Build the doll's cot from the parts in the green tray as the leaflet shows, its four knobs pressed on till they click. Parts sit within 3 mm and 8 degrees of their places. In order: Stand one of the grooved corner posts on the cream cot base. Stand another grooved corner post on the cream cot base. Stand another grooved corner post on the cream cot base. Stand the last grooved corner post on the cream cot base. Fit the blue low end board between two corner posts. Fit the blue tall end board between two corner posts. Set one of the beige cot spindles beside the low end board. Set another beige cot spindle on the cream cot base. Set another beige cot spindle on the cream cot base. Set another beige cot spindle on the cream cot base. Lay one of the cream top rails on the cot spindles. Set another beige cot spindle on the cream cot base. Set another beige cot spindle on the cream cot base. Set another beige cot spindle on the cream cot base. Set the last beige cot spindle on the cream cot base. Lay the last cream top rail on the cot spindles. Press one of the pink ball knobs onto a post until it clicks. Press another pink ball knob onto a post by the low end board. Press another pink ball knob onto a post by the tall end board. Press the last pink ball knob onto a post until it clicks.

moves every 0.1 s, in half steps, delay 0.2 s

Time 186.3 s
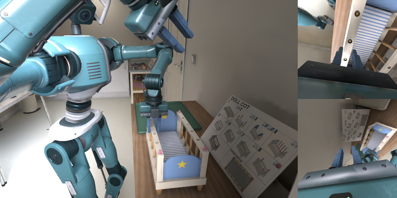C521 R520504348565560546448580470026e432520304 L505596407500600501599500513028e520518477

L504450502
L507436514
L515444539496500500509
L527470571494500500500
L537490595492500500500
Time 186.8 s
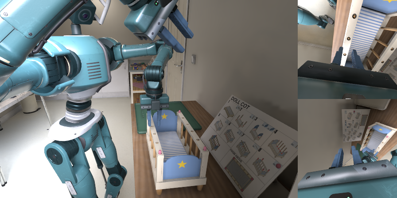C521 R520504348565560547448580470026e432520304 L506587408500600500599500514028e520513480

L540498603492500498500
L540498601492500498500
R500500498 L540500599492500500500e470502621
L540504599492500500500
L539512597490500500500
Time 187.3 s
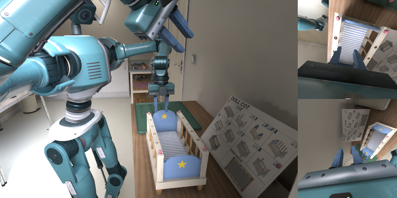C521 R520504348565560547448580470026e432520304 L515582432501600492599500514037e519512509

L539524597490500500500
L537536595492500500500
L535548587492500498500
L533560579490500498500e450530560
L529574573490500498500e456528548
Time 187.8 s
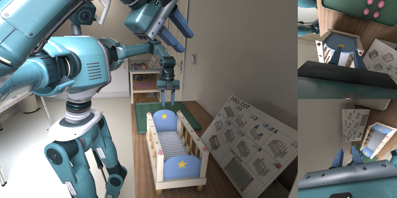C521 R520504348565560547448580470026e432521304 L525587458502599484599501514037e506517538

L526584565490500498500e467528531
L524590557492500498500
L522592553492500500500
L518590547492500500500
L517588541492500498500
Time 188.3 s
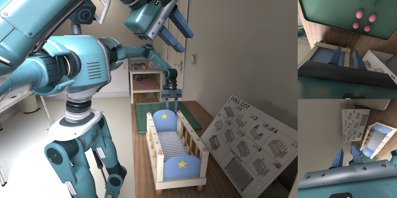C521 R520504348565560547448580470026e432520304 L533607477503597475599500514037e496525549

L513574528
L505554514
L502532504
hold
L500502500
